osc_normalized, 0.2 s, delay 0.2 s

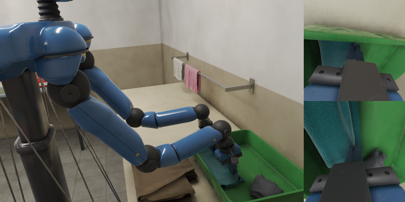R 660 -129 48, 29 1 -96, 96 1 29, 4. L 658 54 48, 30 1 -96, 96 1 30, 4. Base. Camera 192 -841 702, 17 92 -36, 97 -21 -7

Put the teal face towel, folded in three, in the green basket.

[0.051, -0.004, -0.020, 0.001, 0.012, 0.000, 0.97, 0.054, 0.005, -0.020, 0.005, 0.010, 0.000, 0.97, 0.000, 0.000, 0.000]
